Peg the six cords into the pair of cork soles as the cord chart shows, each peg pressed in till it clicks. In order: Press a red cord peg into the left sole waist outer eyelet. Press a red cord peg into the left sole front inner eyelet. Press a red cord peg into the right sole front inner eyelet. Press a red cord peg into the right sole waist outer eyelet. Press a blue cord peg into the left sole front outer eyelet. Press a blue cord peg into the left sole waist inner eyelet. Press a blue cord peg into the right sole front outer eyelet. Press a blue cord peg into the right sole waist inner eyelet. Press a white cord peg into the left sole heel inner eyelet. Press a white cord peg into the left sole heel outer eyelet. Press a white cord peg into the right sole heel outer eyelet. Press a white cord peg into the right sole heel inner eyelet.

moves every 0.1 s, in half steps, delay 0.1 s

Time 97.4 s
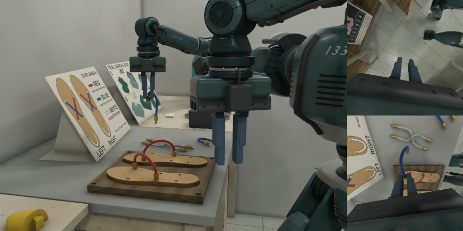C513 R480546517500600504600500500011e530510563 L522547377500600500598500522018e583471341

R486502376534498500500e403452393
R485500378534498500500e415430374
R485500378536496500500e431416356
R485502380536496500500e450414335
R485510382536498500500e465434323
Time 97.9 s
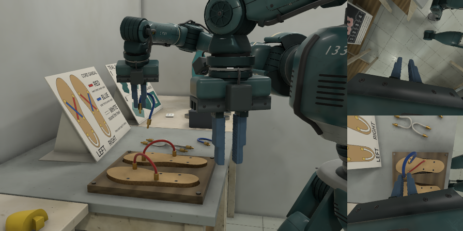C513 R476547485500593536600499502011e510492528 L521547377500600500598500522018e583471341

R485518384536498502500e475474322
R489536398536496502500e482514337
R493554421534496502500
R494562445528496501500
R496562463522498500500
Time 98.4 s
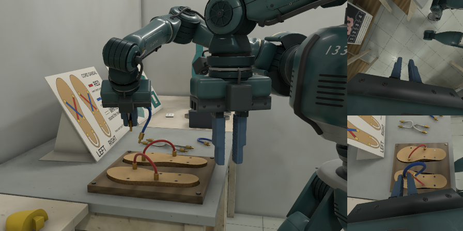C513 R473556460498577564600500503011e506496488 L521547377500600500598500522018e583471341

R498554480514498500500
R499544490
R500530498
R500518500
R500508500
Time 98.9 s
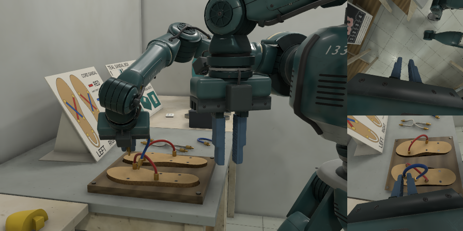C513 R473567456497571570600500504011e506503481 L521547377500600500598500522018e583471341

hold
hold
hold
hold
hold
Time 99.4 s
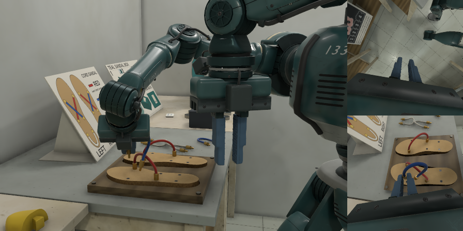C513 R473568456497571570600500504011e506504481 L522547377500600500598500522018e583471341

hold
hold
R502522500
R502544498
R502554498
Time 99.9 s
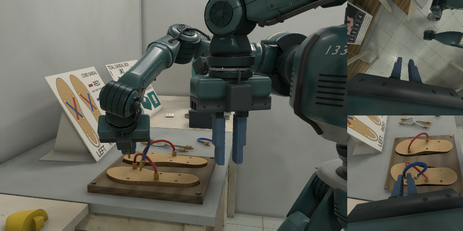C513 R473571456497571570600500504011e505506480 L522547377500600500598500522018e583471341

R500546500
R500528500
R500512500
hold
hold
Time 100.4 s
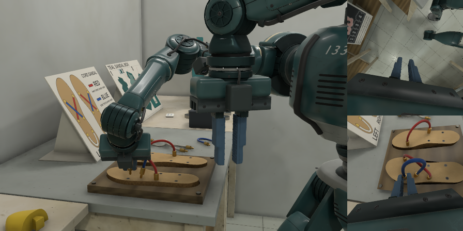C513 R473579455497571570600500504011e505510479 L521547377500600500598500522018e583471341

hold
R494502499
R488506501
R490510501
R496512500
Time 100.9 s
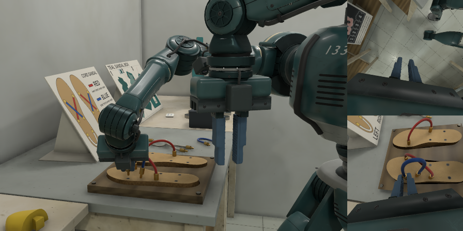C513 R471580456497571570600500504011e505512479 L521547377500600500598500522018e583471341

R500512500
R500512500
R500512500
R500510498
hold
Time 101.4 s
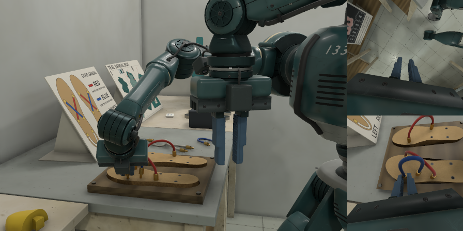C513 R471582456497571570600500504011e505513478 L522547377500600500598500522018e583471341

hold
R500506500
hold
R500508500
R500514500
R500520500
R500524498496500500500
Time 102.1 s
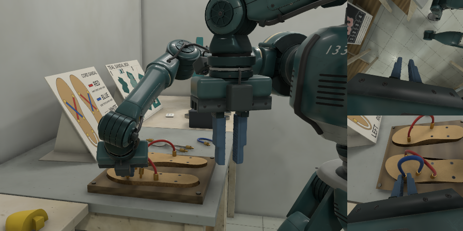C513 R471583456497571571600500504011e505514477 L522547377500600500598500522018e583471341

R500528498
R500534500494500499500
R500536500492500499500
R500530502
hold
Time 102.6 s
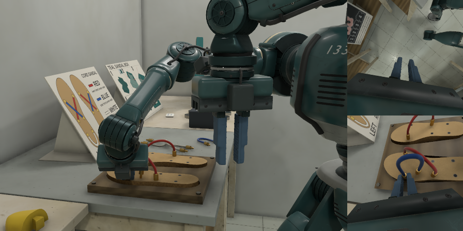C513 R472585455497571570600501503011e505515477 L522547377500600500598500522018e583471341

R500530500494498497500
hold
hold
R500516502
R500502502494498497510
R500500500494500497506
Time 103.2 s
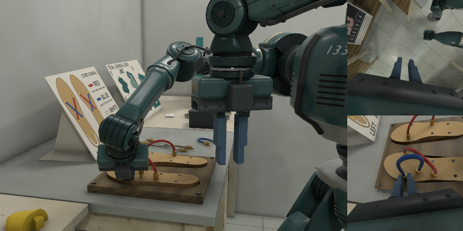C513 R472585455497572569600500504015e505515478 L522548377500600500598500522018e583471341

R498500500496500500500
hold
R500498500496500500500
R500494498476500499500
R501488494454500499500
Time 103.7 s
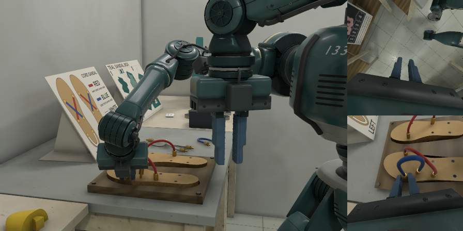C513 R472584455498577563600500504017e504512482 L521547377500600500598500522018e583471341

R501482494442500500500
R503480492444500498483
R503488494464500498500e499480564
R500496498
R500500498498502500500
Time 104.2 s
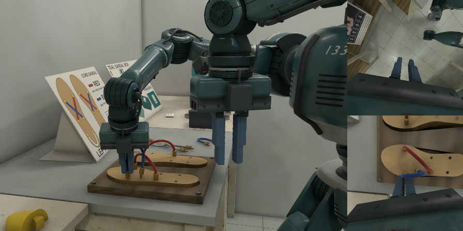C513 R472581454498595531600500505005e502505502 L522547377500600500598500522018e583471341

R500502500
R500508500500500500500
R500514500
R500520500
R500524502
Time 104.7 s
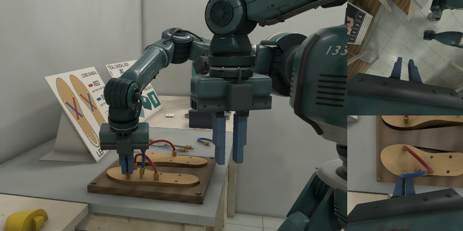C513 R472581454498595531600500504005e502506501 L522547377500600500598500522018e583471341

R500530502
R500534502
R500532502
hold
hold
hold
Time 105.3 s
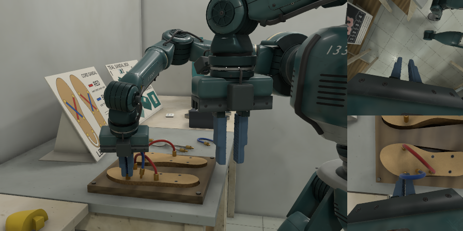C513 R472582453498595532600501504005e502507501 L522547377500600500598500522018e583471341

hold
R502518502
R502512502
R502506502
R500502502498500498513
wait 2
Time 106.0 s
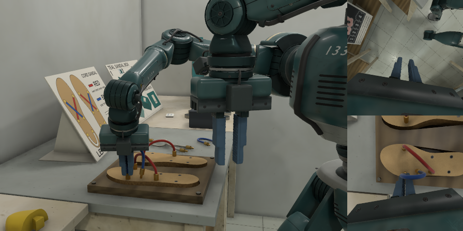C513 R472582454499595531600500504011e502506501 L522547377500600500598500522018e583471341

hold
R500498498
R501494490504496500500
R504488480508492501505
R517484476514488502500
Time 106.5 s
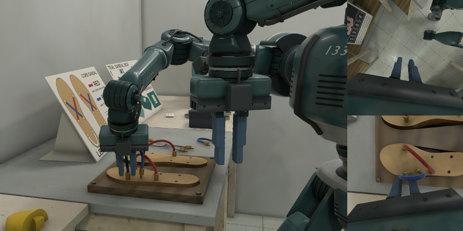C513 R472581452498594533600500506018e502506499 L521547377500600500598500522018e583471341

R531484477520482502500
R544492489524478503500
R544500503524480505500
R531504509518484504500
R515504512512490501500
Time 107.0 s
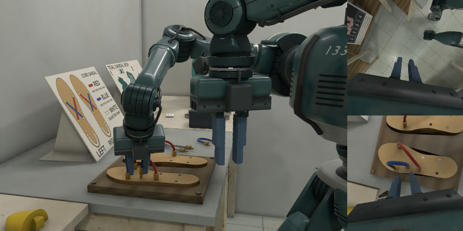C513 R481579450489587548598500522023e503503491 L522547377500600500598500522018e583471341

R505504507
R502502502502498500500
hold
hold
hold
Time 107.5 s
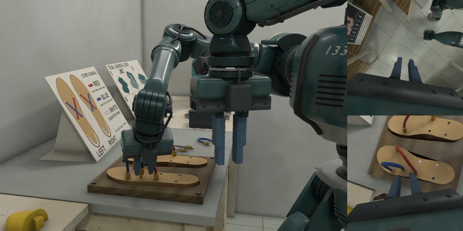C513 R482580451486585551597500526023e504503490 L522547377500600500598500522018e583471341

R496504514
R493508525498500500500
R491508529
R493506525
R496504516
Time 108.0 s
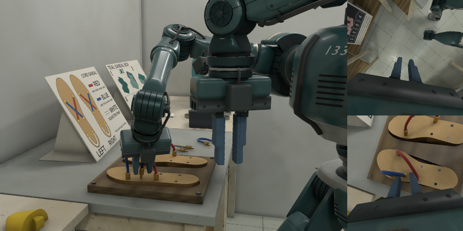C513 R481581456487585550597500526023e503503495 L521547377500600500598500522018e583471341

hold
hold
R500500500500498500477
hold
hold
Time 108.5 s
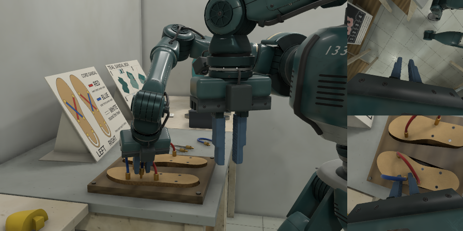C513 R480581457486585550596500526012e503503496 L522547377500600500598500522018e583471341

hold
hold
hold
R500494498500500498500
R500484496501500494500
R499468492503500488500
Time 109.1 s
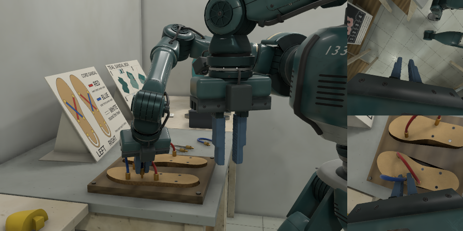C513 R480581457487585550596499527011e503503496 L521547377500600500598500522018e583471341

R499454490508500481500
R501444488509496477500
R505442492505492476500
R517454512500482480500
R527468529496476483500
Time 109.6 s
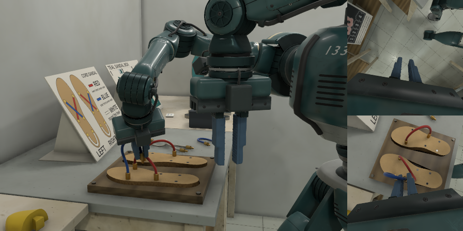C513 R481568455500584554593481530011e504499494 L521547377500600500598500522018e583471341

R536492538491470487500e503476561
R538514538489470493500
R535536530485470504500
R526548519481470512500
R515548508480470516500
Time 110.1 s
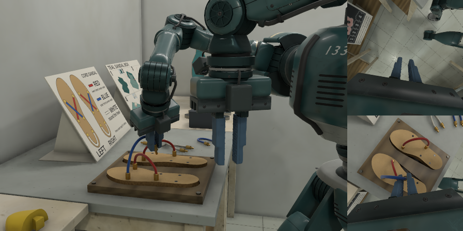C513 R490570463489589544581482556011e504496510 L521547377500600500598500522018e583471341

R508540503484472518500
R504528500488478517500
R502516500491486513500
R502508500495492508500
R500502500
